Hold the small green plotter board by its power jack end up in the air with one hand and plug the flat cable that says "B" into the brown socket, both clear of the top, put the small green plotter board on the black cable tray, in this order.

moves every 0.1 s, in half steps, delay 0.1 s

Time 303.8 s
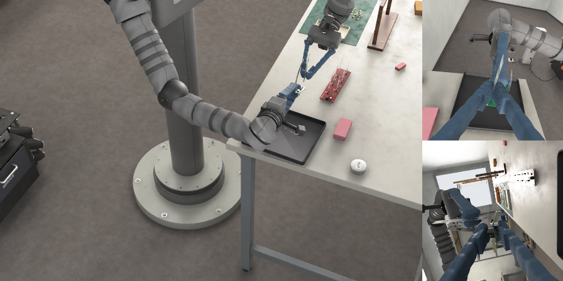C547 R558817598550511586494599490011e462817595 L565811602453544424415499552000e596736723

L494508491
L497504497
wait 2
L500502500
L500502500501498501500
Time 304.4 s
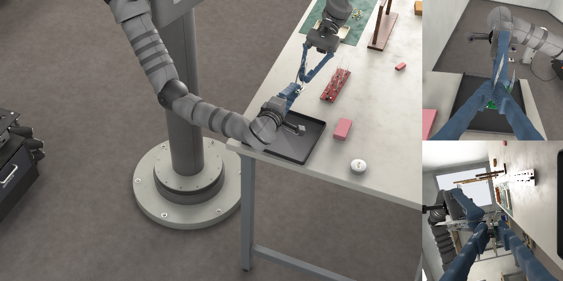C547 R558817598550511586494599490011e462817595 L564812601453544424415499552000e596738721

L500506500
L499506499500496503500
L499510499
L499508499
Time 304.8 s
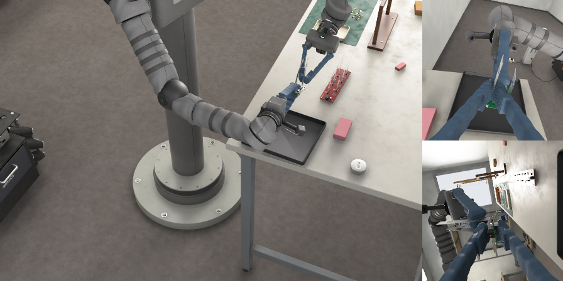C547 R558817598550511586494599490011e462817595 L564813600453544423414498551000e596739721

L499508499
hold
hold
hold
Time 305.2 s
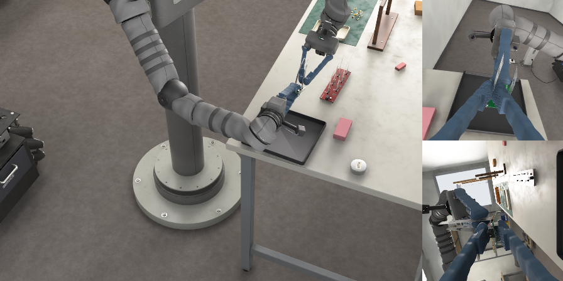C547 R558818598550511586494599490011e462817595 L564814600454543423414498550000e597740721

L499504499
hold
L499508496
L499510496
L497514494
L496516496
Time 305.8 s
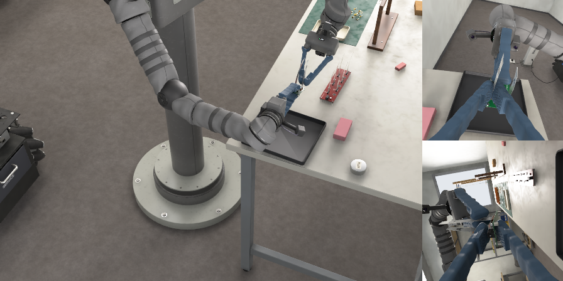C547 R558818598550512586494599490011e461817595 L564815600454543423414498551000e597741720

L496518496
L494518494
L494518494
L496516496
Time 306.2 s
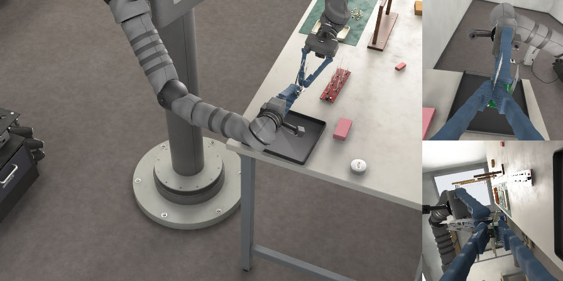C547 R558818597550512586493599490011e461817595 L563816599454543423414498551000e597742720

hold
L496510499
L497506500
L497500503
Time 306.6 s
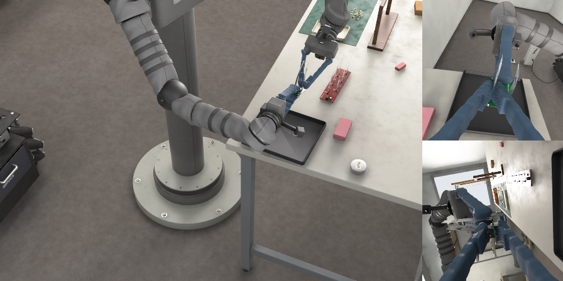C547 R558819597550513585492599489011e461817595 L563817599454543422414498551000e597743720

L499498504
L499498504
hold
hold
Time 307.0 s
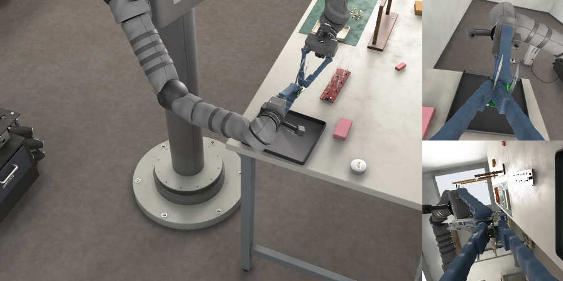C547 R558818598550512586493599490011e461817595 L563816600454543423414498550000e597742720

L500504500
hold
hold
hold
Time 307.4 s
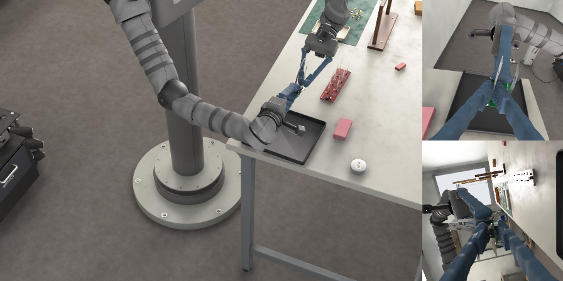C547 R558818598550512586494599490011e461817595 L563816600454543423414498551000e597742720

hold
L500502500
hold
L500500500
L499498501
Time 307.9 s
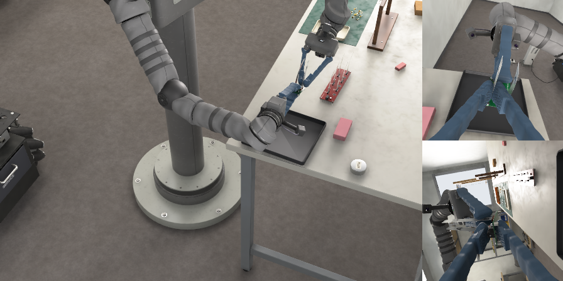C547 R558817598550512586494599490011e462817595 L564816600454543423414498551000e597742720

hold
L501496501
hold
hold
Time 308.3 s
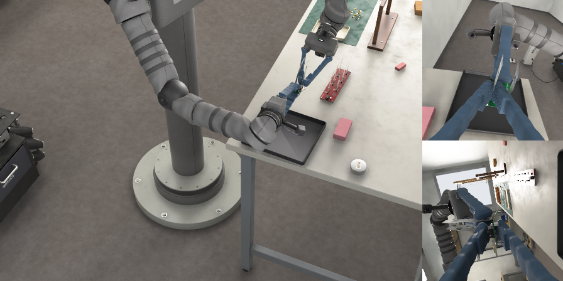C547 R558817598550511586494599490011e462817595 L563815600454543423414498551000e597741720

hold
hold
hold
L500498500500500500510
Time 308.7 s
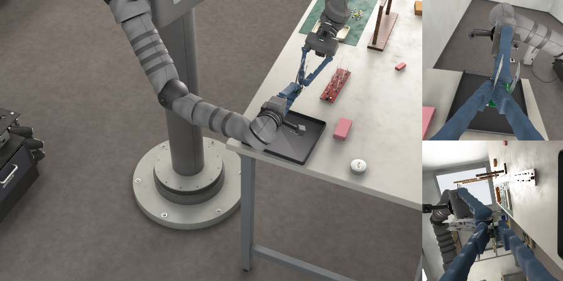C547 R558817598550511586494599491011e462817595 L564815600454543423414498551000e597741720

L500498500500500500507
hold
hold
L501498504
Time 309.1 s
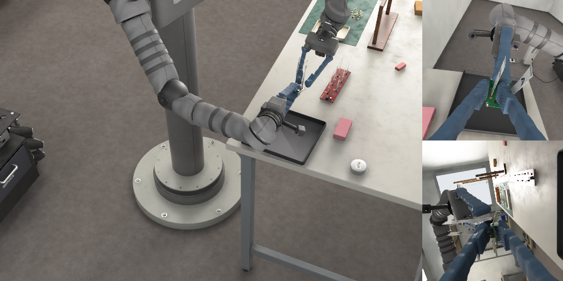C547 R558817598550511586494599491011e462817595 L564815600454543423414498551013e596741720

L504496510
L511490520500500500540
L518484530500500500540
L516484534504500499540
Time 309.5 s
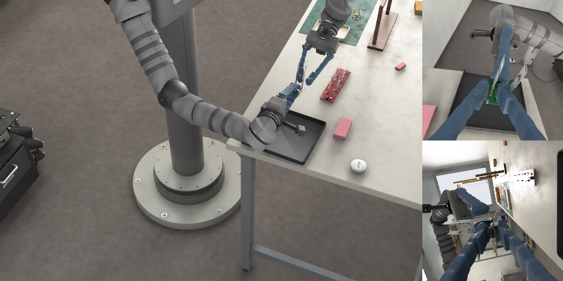C547 R558817598550511586494599491011e462817595 L565814602454543423414498550013e597740722

L509492533509500494540
L500500523513502490540
L487510513516502487520
L483516500516502487500
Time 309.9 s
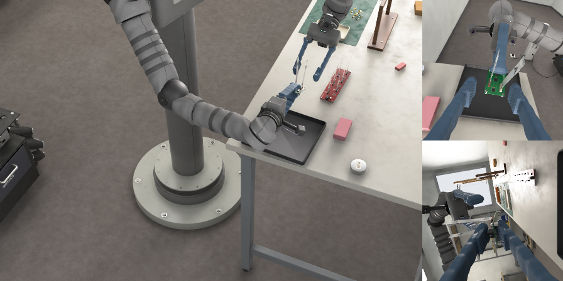C547 R558817598550511586494599490011e462817595 L566813607455549425414498551053e596734725

L479522490513502490500
L480524480e487488455
L482524476e491502459
L485520476
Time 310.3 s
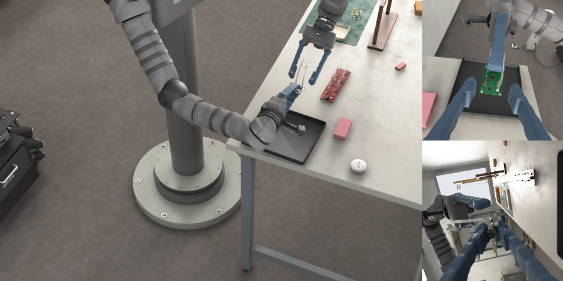C547 R558817598550511586494599490011e462817595 L563816605457556429414499551053e594729719

L489514483
L495508489
L497504494
hold
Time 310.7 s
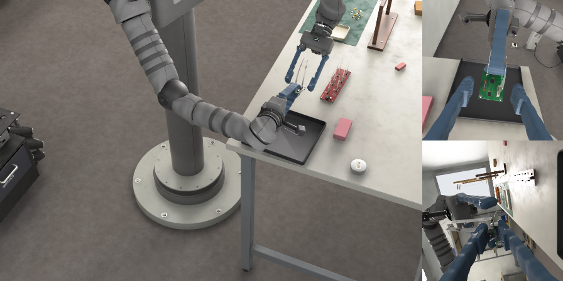C547 R558817598550511586494599490011e462817595 L561818603457556429414499551062e593730714

hold
L500500500500500500460
L500500500500500500460
L500500500500500500460
L500500500500500500460
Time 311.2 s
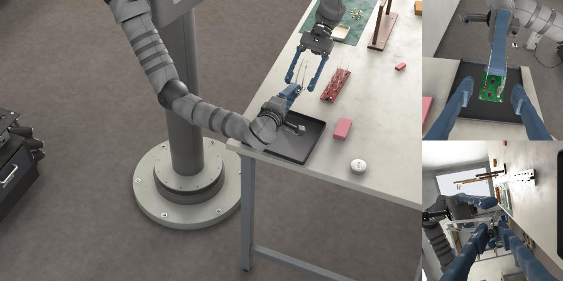C547 R558817598550511586494599490011e462817595 L561819602457556429414499551060e593730714

L500500500500500500461
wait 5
R500500500500500500527
hold
hold
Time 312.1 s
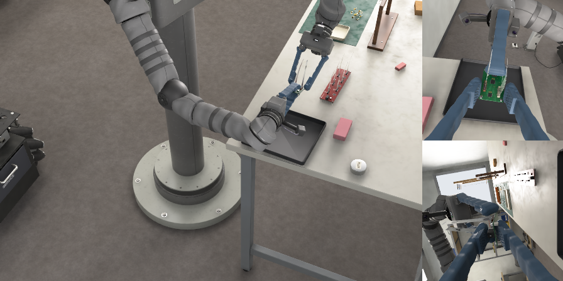C547 R558817598550511586494599491011e462817595 L561819602457556429414499551038e593730714

hold
hold
hold
R497500497
R494498491
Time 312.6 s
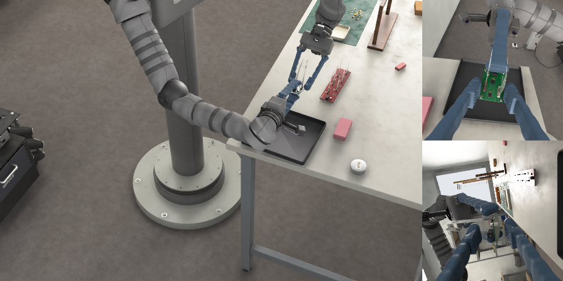C547 R558817598550511586494599491038e462817595 L561819602457556429414499551038e593730714

R488498479
R482496467
R472494454e489484474 L500504503500498500500
R465492444 L501508504501496499500
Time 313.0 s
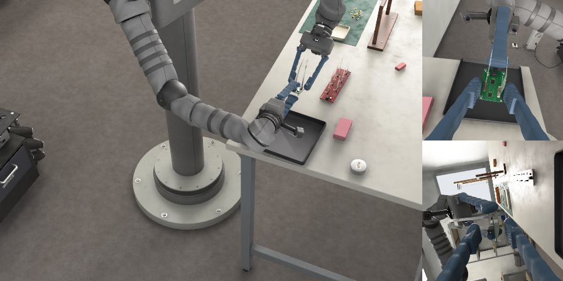C547 R557817595550511586494599490038e461816593 L561819602457556429414499551038e593730714

R461492434 L496520499501490499500
R459490429 L489536486504480499500
R456490426 L478554471506470497500
R456490426 L468566461509464497500e510590485
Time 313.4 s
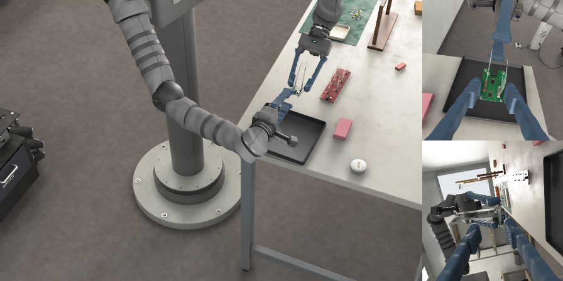C547 R550816584550511586494599491038e458812587 L560821602461557427412499547038e594733714

R461492434 L464572454514464495500e503602472
R471492450 L461576454520470492500e489586446
R482496470 L464576454524476490500
R490498484 L467574457526482492500
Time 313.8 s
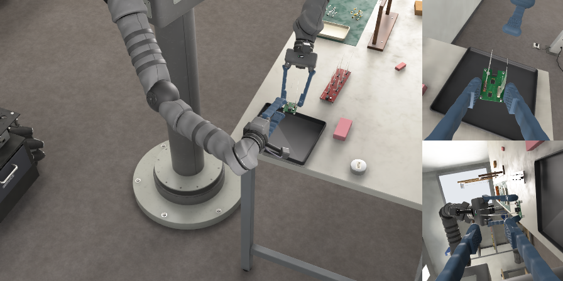C547 R544814573550511586494599491038e455804579 L555833594477563426404499528038e594747709

L474568464521488493500
L483562477514492495500
L492552489
L497540497
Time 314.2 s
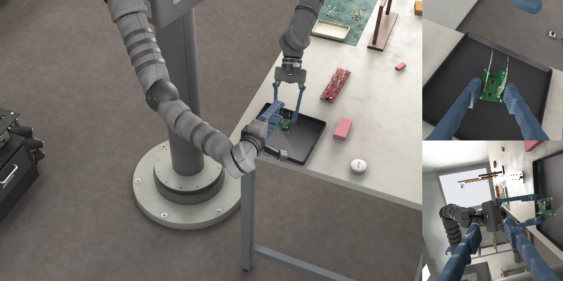C547 R542814571550511586494599491038e455803578 L550844588486573433402499520038e588752695

L499526499
L500516500500500500500
L500508500
hold
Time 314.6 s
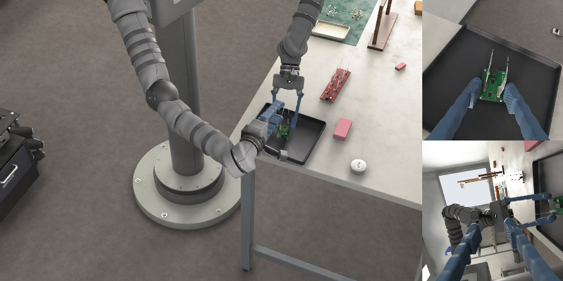C547 R543814571550511586494599491038e455803578 L550851587487574434402500519038e587756693

L500502500
hold
hold
L500500500500500500516
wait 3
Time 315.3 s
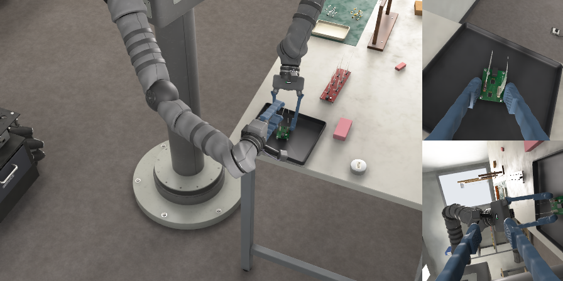C547 R543814571550511586494599491038e455803578 L550852587487574434402500519038e587757693

hold
hold
L500496503
L501492507
L503482514
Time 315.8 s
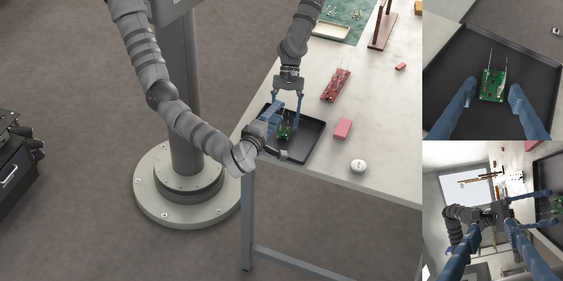C547 R543814571550511586494599491038e455803578 L549852587487574434402500519054e587757693

L504470524
L505460531
L508450537
L509442538
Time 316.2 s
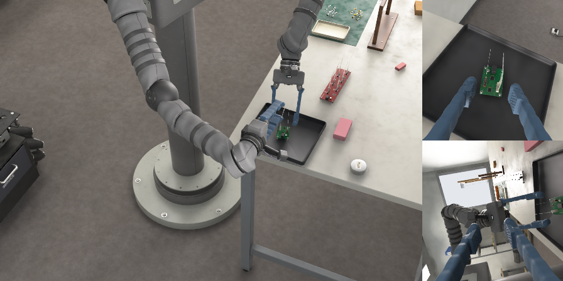C547 R543814571550511586494599491038e455803578 L550847591487574434402500519054e589753697

L508432540
L508426540
L507424538
L508432534
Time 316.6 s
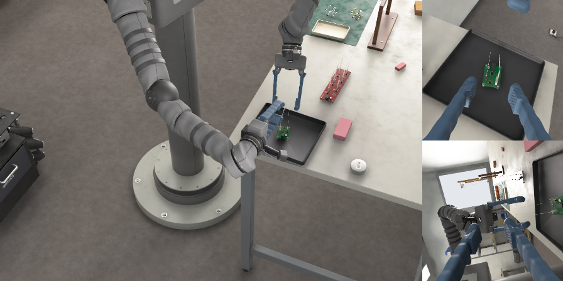C547 R543814571550511586494599491038e455803578 L551838597487574434402500519054e592744704

L505448526
L503466517
hold
hold
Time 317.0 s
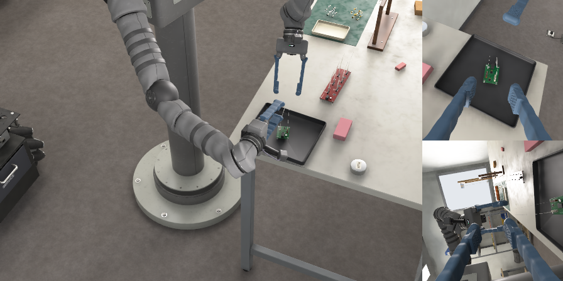C547 R543814571550511586494599491038e455803578 L552826603487574434402500519054e593735710

hold
hold
hold
hold
